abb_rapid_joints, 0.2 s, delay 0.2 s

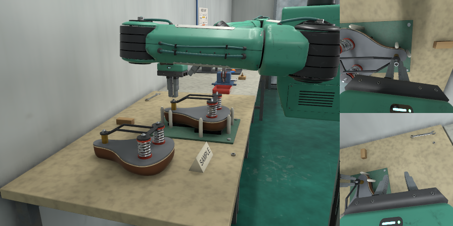R joints 97 63 -93 138 -122 80 77, 513 -245 191, 61 1 -79, 2 -100 0, 46. L joints 94 11 -94 95 -86 87 164, 532 -58 135, -1 0 -100, 99 -15 -1, 12. Torso joints 593. Base. Camera 118 969 414, 37 -88 -31, -93 -38 -3
T_ROB_R: MoveAbsJ [96.9,63.2,-92.8,138.4,-122.4,80.3,77.2], vmax, fine, tool0;
T_ROB_R: g_MoveTo 45.9;
T_ROB_L: MoveAbsJ [94.5,11.3,-93.5,94.6,-85.6,86.9,164.3], vmax, fine, tool0;
T_ROB_L: g_MoveTo 12.0;
Set_torso [593.2];
Set_base [0.0,0.0,0.0];

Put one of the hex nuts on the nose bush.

T_ROB_L: MoveAbsJ [93.8,11.3,-94.1,94.6,-86.3,86.3,164.3], vmax, fine, tool0;
T_ROB_L: g_MoveTo 0.0;
Set_base [0.1,0.0,0.0];
